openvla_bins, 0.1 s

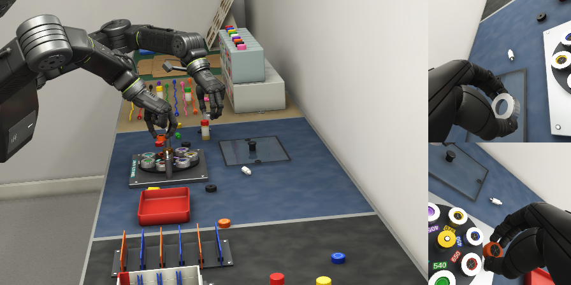R -132 -21 1775, 7 95 30, 99 -3 -16, 18, tips 12 24 104, 20 54 105, 5 56 105, -9 35 48, -18 34 43. L -12 -78 1927, 7 95 29, -60 -20 77, 29, tips 13 -18 104, 20 -59 105, 5 -60 105, -8 -36 46, -18 -35 42. Base. Camera 604, -7 -95 -29

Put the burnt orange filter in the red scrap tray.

130 134 108 127 127 127 11 128 128 128 128 128 128 128 128 128 128 128 128 128 128 128 128 128 128 128 128 128 43 128 128 128 128 128 128 128 128 128 128 128 128 128 128 128 128 128 128
